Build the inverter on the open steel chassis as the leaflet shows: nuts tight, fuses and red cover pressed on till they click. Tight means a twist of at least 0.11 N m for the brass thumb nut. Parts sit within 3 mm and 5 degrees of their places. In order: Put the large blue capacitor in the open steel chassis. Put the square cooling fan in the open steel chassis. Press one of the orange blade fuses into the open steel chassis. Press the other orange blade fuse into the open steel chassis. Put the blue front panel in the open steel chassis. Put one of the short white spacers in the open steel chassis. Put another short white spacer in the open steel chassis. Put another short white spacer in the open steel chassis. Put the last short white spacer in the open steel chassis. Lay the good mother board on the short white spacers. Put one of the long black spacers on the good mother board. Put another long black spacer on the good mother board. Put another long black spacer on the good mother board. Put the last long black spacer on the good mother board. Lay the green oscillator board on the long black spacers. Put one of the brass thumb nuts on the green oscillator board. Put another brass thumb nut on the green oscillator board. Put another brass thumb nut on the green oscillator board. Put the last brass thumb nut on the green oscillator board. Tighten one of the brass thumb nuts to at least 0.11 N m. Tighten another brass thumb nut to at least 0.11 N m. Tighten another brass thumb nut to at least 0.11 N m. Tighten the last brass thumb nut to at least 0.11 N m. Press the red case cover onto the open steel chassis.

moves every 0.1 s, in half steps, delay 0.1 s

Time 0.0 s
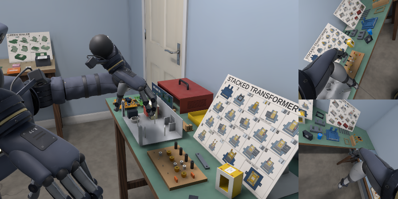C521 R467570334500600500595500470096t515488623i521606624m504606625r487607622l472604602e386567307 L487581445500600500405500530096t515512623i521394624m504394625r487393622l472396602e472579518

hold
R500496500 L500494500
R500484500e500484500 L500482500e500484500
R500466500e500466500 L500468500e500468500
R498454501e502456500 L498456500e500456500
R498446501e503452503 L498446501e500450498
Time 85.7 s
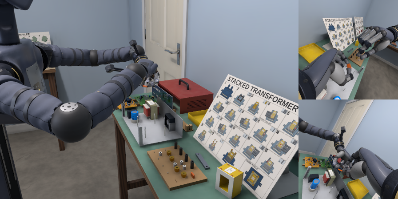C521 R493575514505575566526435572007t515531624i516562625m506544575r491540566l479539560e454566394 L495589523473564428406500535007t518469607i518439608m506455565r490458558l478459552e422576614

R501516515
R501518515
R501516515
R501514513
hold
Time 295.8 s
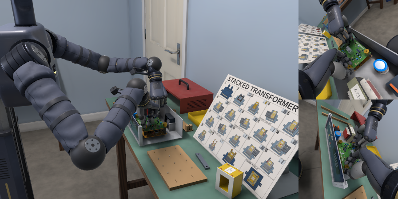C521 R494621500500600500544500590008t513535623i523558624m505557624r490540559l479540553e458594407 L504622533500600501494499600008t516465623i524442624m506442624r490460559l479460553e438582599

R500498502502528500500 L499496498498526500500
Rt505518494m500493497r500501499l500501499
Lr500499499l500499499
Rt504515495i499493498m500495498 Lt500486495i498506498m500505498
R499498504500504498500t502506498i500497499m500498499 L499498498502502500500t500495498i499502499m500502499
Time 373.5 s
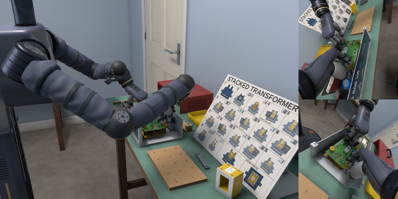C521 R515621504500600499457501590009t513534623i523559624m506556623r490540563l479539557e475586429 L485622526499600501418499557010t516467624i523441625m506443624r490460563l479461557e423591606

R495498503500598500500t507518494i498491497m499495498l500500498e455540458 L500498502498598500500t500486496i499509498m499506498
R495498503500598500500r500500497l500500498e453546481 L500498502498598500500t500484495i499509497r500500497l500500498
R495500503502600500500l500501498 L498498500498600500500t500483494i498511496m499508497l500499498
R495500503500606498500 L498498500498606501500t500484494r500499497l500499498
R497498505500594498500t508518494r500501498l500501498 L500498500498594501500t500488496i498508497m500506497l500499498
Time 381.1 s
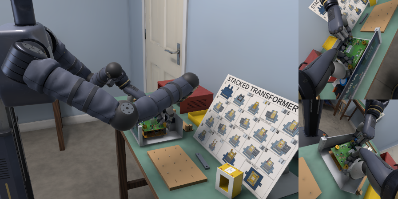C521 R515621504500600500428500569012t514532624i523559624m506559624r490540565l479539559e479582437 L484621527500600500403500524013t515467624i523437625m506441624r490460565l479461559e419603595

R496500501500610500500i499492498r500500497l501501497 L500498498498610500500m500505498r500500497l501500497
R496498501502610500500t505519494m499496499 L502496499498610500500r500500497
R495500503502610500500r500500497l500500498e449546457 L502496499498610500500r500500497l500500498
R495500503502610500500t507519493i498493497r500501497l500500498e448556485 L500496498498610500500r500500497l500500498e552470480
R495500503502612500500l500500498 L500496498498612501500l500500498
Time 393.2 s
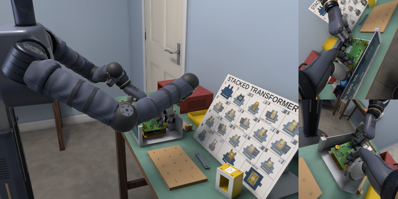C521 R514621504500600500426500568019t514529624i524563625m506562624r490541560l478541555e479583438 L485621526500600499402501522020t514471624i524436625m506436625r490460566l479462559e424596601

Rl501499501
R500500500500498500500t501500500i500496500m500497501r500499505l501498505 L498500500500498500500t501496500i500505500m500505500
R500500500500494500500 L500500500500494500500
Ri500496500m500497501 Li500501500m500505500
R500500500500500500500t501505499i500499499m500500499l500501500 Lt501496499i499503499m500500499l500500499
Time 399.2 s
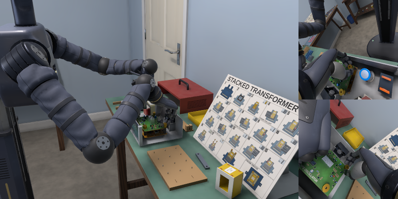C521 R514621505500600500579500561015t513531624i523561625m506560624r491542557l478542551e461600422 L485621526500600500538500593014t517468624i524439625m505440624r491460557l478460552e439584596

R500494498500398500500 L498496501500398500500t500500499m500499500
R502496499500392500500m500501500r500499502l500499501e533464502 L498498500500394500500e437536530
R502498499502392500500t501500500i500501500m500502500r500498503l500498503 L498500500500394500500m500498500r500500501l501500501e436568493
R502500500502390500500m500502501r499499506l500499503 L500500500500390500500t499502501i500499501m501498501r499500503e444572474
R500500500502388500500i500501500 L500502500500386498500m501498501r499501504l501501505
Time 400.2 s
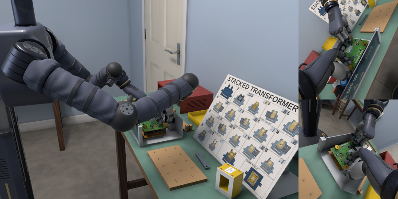C521 R514621504500600500427500568019t515529624i523563625m506563625r490540564l478540556e479582437 L485621526500600499402501522019t516470624i523437625m506436625r490460564l479461557e418606593

Lr500500501
Rm501501500l501499501 L500500500
hold
Le511484515
Le526458537
Le534442547
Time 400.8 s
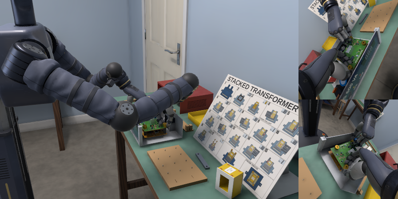C521 R515621504500600500427500568019t515529624i523564625m506563625r490540564l479539558e479582437 L485622526500600500402500522019t516470624i523436626m506436625r490460566l478461559e419604594

L500500500e534436545
Rm500502501 Le534434539
Le533432535
Lt499500500e532430528
Le531430524
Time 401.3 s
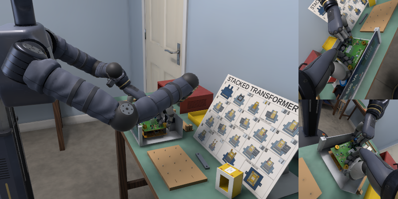C521 R515621504500600500427500568019t515529624i523564625m506563625r490540564l479539558e479582437 L485622526500600500402500522019t516470624i523436625m506436625r490460566l478461559e429587605

Le533426518
Le532424514
Le529428507
Rm499502501 Le526432502
Le516454500
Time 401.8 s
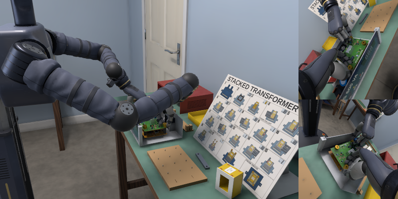C521 R515621504500600500427500568019t515529624i523564625m506563625r490540564l479539558e479582437 L485622526500600500402500522019t515470624i523436625m506436625r490460566l478461559e437567609

hold
hold
R500500500500498500500i500501500m501501500r500500502l500500502 Li500501500l501500501
R500500500500494500500t500505500i500497500m501496500 L500500500500496500500t500495500i500505500m500504500
R498500500500494500500m501495500 L500500500500494500500
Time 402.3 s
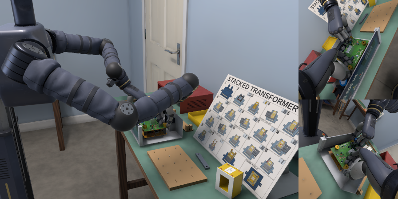C521 R515621504500600500426500568019t515529624i523564625m506564625r490540565l479539558e479582437 L485622526500600500402500522019t515470624i523436626m506436625r490460566l479461559e439561609

R498502500t500499500i500496500m500495500 Lt500501500i500501500m500505500
R500502500500508500500t501502499i500501500m500500499 L498500500500508500500t501496499i500503499m500500499
R500500502500544500500t501508498i500499500m500499499r500500499l500500499 L498500500500544500500t501490497i499506498m500502499r500500498l500500498
R500500500500578500500t502516496i499496499m500496498r500500497l500500497 L498502500502580500500t502482494i499510496m500505497r500500497l500500497e482454533
R497498497500584500500t502522493i499492497m499492497l501500497 L495502497500586500500t501479493i499513496m500507497r500500497e493436521
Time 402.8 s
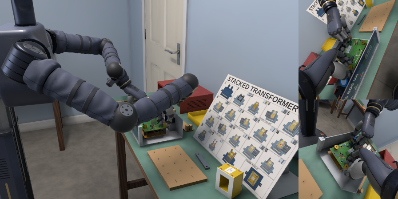C521 R515622504500600500435500576014t515531624i523561625m506559625r490540566l479539559e478584435 L485622527500600500405500533015t516469624i523437626m506440624r490460565l479461559e438560611

R496498499502572500500i499493497m499493497r500500497 L496498493498572500500t501481493r500500497l501500497
R496498501502562500500t505520493i499492497m500493497r500500497l501501498 L499498496498562500500t504482494i498511497r500500497
R495496503500558500500t507519493l501500498 L499498498500558502500t506482493r500500497l501499498
R495496503500556500500i498491497r500500497l500500498 L499498498500558500500t507482493m499504498r500500497l500500498
R493496504502556500500t508519493r500500497l500500498e473524483 L499498498500558500500i498511496l500500498e508508492
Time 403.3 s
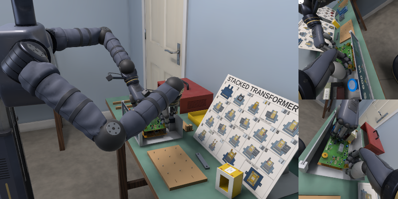C521 R515622504500600499497501600006t511536623i524559624m506555623r490540561l479540555e470590421 L485622527500600501447499585007t513464623i523440625m506444623r490460560l479461555e438545613

R493496504502558499500l500500498e467536498 L497496497500556500500r500499497l500500498e501548494
R495496505500558500500t508518494i499492497r500501498l500501498 L497498497498558500500m500501500l500499498e500568492
R495498505500568500500t508516494m499496498r500501498 L497498497498570501500e508582475
R495498505500590500500t509516495i499493498l500501499 L494498499500592502500t505483494m500500501r499499499l500499499
R495496505502584499500t509515495m500497499r500501499l500501499e476536533 L494498499500586500500
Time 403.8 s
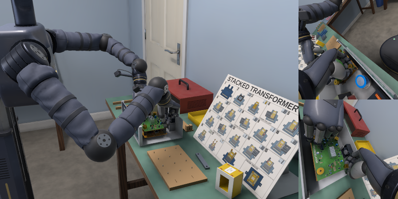C521 R515622503500600499552501586007t511535623i524559624m506555623r490540558l479541552e463597419 L485622526501600500501500600007t515464623i523440626m506446622r491459557l479460552e440557610

R496496507502546499500 L494498499500548500500
R496496507t508514495r499501499 Lt505485495i498511496m500499500r500498499l500499499
Rt508514496i498494498m500498499r499501499 L494498501501502502500t505485495
Rt508513496r500502499 Lt505486495i498510496m501498500
Li499510496
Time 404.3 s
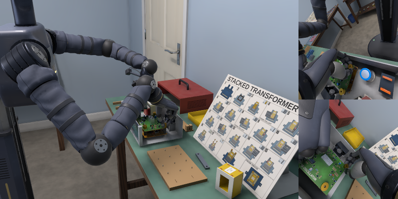C521 R515622503500600500581500559007t513535624i524559625m506555624r490542556l478542551e459602423 L485622526501600499540500592008t515465624i523440626m505445623r490457556l478458551e445561603

R496498507500500500500t504507498i500497499m500499499r500501500 L494498501502502500500t503492497i499505498
R496498507500504500500t500501500i500499500m501500500r500499500 L494498501502506500500t500499500i500501500m499501500
R496496507500506500500t500499500i500501500m500502500 Lt500501500i500499500m499500500
R494496507500500500500t500498500i500503500m500503500 L495496503t500502500i500497500m499498500
R494494507500474500500t501497500i500504500m500504500 L495494503502478500500t500502499i500496500m500496500
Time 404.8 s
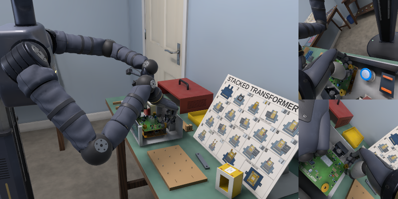C521 R515622503500600500583500556010t512533624i523560625m506556624r490542556l478542551e459603424 L485622526500600500542500591011t515468624i523439625m505445623r490457556l478458550e445561602

R497492505498432500500i500502500 L497494503502432500500
R500492502500408500500m500501500 L499496504500406500500t501501500e457476558
R500494500502412500500 L500498502498412500500r500500501l500500501
R500498498502424500500 L500500500498424500500m500499501r500501501
R502500499502428500500t500500499 L499500498500428500500m500497502r500501502l500501503e478500522
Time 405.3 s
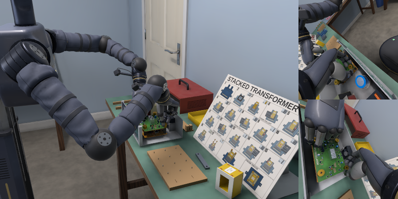C521 R514620505500600499537501593017t513530624i523563625m506560624r490542556l478542551e465595419 L485621527500600501486499599017t515470624i523435625m505441623r490457556l478458551e438557612

R502498499500426500500 L498500500500428500500t500500501m501496502r500503504e472542516
R500498500500424500500 L498500500500424500500r500502507l501502505e468582503
R500500502500420500500m500502500r500499502l500499501 L501500502500418498500m501498501l500500504e471604485
R500506500500406500500t501500501i500501500m500503501r500499504l500499503 L502504500500404498500r500500504e480612462
R502508500500400500500l500499503 L502506500500398500500m500499500r500500502l500500502
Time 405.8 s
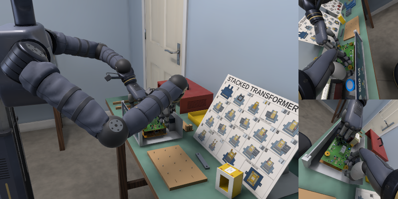C521 R514620504500600500467500594017t513530623i523563625m506561624r490541556l478541551e473588427 L484621526500600500425500566019t516470625i523435625m506437625r490460563l478460556e431571614

R502506500500434500500 L502504500500432500500r500500502
R500502500500476500500r500500502l500500502 L502504500502474499500i501500500
Ll501500501
Rm500501500r500500502 Lt499500499
Rt501505500i500497501m500497501r500499505l501499504 Lt499499499i500504500m500504500l501501501
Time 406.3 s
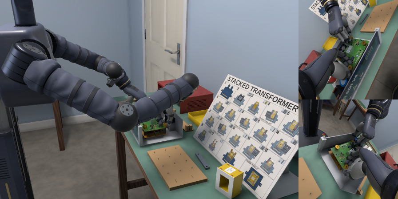C521 R514621504500600500426500568019t514529624i523564625m506562625r490541561l478540555e479583438 L485622526500600500402501521020t516471625i524436625m506436625r490460566l478460558e431583607

R500500500500496500500 L500500502500496502500i500505500
R500500500500494500500t501500500i500495500m500496500 L500500502500494502500t500501500i499500500m500505500
Rt501504499i500499499m500500499 Lt500497500i499502499m500500499
R498500500498508500500t501511497i500497498m500498498r500501498l500500499 L498502500500510500500t501490497i499505498m500502498r500500498l500500499
R500502500498550500500t502516495i499495498m500496498r500500497l500500497 L498500500502550500500t502482495i499509497m499505497r500500497l500500497
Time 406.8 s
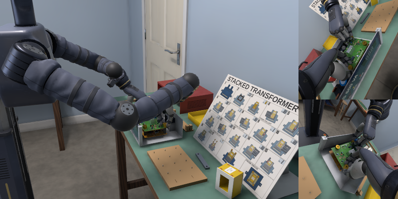C521 R515621504500600500425500566014t515531625i523560625m506559625r490540566l479539559e479582438 L485622526500600500402500519017t515471624i523438625m506441625r490460566l479461559e431583606

R500502502500590500500t502514496i499496499l501500497 L499500498502590500500t502479493i499511497m499508497r500500497e489446547
R496500499502598500500t503515495i499495498m500497498r500500497 L499498496498598500500t501484495i499508498m500504499r500500497l501499497
R496498501502590500500t504517494i499494497m500497498r500500497l501501498 L499498498498590500500t502483494i499508497m500503499r500500497
R495498503502584500500t505518494i499493498m500495498l500500498 L499498498498584500500t503482494i498509497m500503499r500500497l501499498
R495498503502584499500t506519494i499493498r500500497l500500498 L499498498498584500500t504481493i498510496m500505498r500500497l500500498
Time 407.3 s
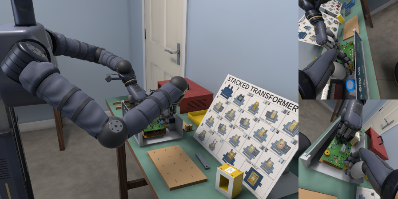C521 R515622504500600499485501599009t512534624i523559624m506557623r491540562l479540556e471590424 L485622527500600501437499578009t514466623i523441625m506444623r490460562l479460555e430572614

R495498503502584499500l500500498e464530477 L499498498498584501500i498510497l500500498
R495498503502588500500t507519493i499493497r499501497l500501498 L498498500500588502500r500499497l500500498
R495500505500596500500t507518493l500501498 L496498499500596500500
R497498505500594500500t507517494 L496498499500594500500
R497496505502558499500i498492497r500501499l500501499 L496498499500558502500i498512496r499499499l500499499
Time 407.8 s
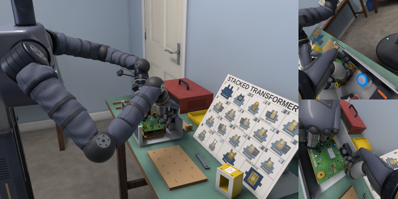C521 R515622503500600499563501578008t512535623i524559624m506557624r490541558l479541552e462598419 L485622526501600501515499599008t515465623i523440625m506445623r490459557l479460552e439569607

L496498499500520502500
hold
Rt507518493m499495497r500501499 Lr500498499l500499499
R496498507500502500500t505513496i499494498m500496498 Lt502487496i499508497m500502499r500499499
R496498507500506500500t502504499i500498499m500499499 L496498501500504500500t500496499i500502499m500501500r500501500l500500501
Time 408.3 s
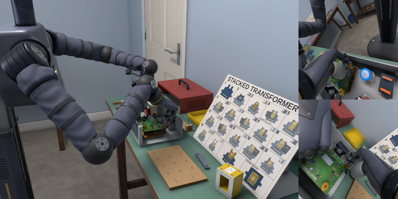C521 R515622503500600500580500560008t513535623i523559624m506556624r490542557l478542551e460601422 L485622526500600500540500592008t516465623i523440625m506445623r490458556l478459551e443569602

R496498507500506500500t500499500i500501500m501501500r500499501 L496498501500506500500t500501500i500499500m500499500r500501501l500501501
R497496505t500498500i500502500m500503500 L496498501t500502500i500498500m500498500
R497494505500488500500t501498500i500503500m500503500 L496496501502488500500t500502500i500497500m500497500
R497492505500448500500m500502500 L497494503502448499500e472492539
R500492502500412500500i500499500 L497496503502412499500
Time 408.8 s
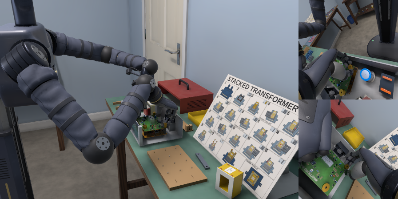C521 R514621504499600499580501560014t511531624i524561624m506560624r490541557l478542551e461601422 L485621526500600500539500592014t515469624i523438625m506443623r490458557l478459552e442569602

R500494498502404500500i500499500e525466481 L500496502500404500500t500500499
R500496498502408500500 L500500500498408500500m500500499
R502498500502412500500 L500500500498412500500e459528525
R502500500502410500500 L498500500498412500500m500498500r500500501e454576501
R500500500502408500500 L498500500500408498500t500500501m500497501r500500502l501500502e455608473
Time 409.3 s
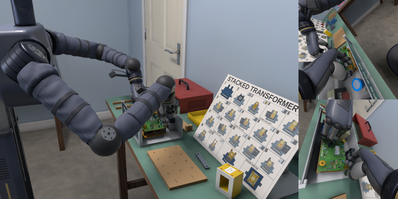C521 R514620504500600499509501600015t513531624i524561624m506560624r490541557l478542551e468591420 L485621526499600500458499591015t515469623i523436625m506441623r490458557l478459552e431570614

R500502500500400500500t500501499 L500504502502398499500i500499500e465612448
R502508500500392500500 L501508502502388500500t500501501m500497502r500500502l501502503
R502508500500420502500t499501499 L501504502500418498500r500500502l501502503
R500502502500466502500 L501502502500464498500l501502503
R498500500500492500500 Li501497501r500500502l500500502
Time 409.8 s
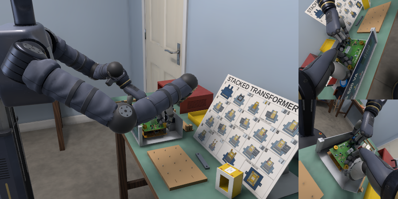C521 R515621504500600500429500570015t513530623i524561624m506560624r490541557l478542551e479582437 L484621526500600499403500525017t515470624i523438625m506437625r490459560l479461555e425593603

Rt500502500 Li501497501r500500502
R500500500t503499501i500502501m500501502r500500504l500498504 Lt500499500i501499501m500501500r500501505l500500503
R502500500498498500500t503498501i500498501m500498502r500499509l501498508 L500504500502498500500t500495500i500503500m500504500l500500503
R500500500498494500500 L500504500502494500500i500504500
R500502500t501501500i500501500m500499500 Lt500499500i499500500m501500500
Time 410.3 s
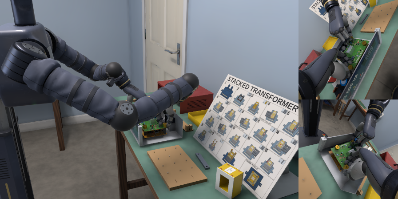C521 R514621504500600500426500567017t514529624i524562625m506561625r490540561l478540556e479582438 L485621526500600499402501521017t515470624i524438625m506438625r490460565l479461559e425594602

R500502500500502500500t501509498i499498499m500497498r500501500 L500504500501504502500t501493498i499502499m500501499r500500499l501500499
R500502500500538500500t502516496i499495498m500494497r500500497l500500498 L500504500501538502500t501486495i499505498m500504497r500500497l501500497
R500500500500584500500t502522493i499490497m500491496 L500502500502584500500t502482494i499507498m499507497
R498498500500602500500r500500497l501500497 L500500498500604500500t502481493i499507497r500500497l501500497e501440554
R498500500502600500500m499493497r500500497 L500498498498600500500i499508497m500505498r500500497
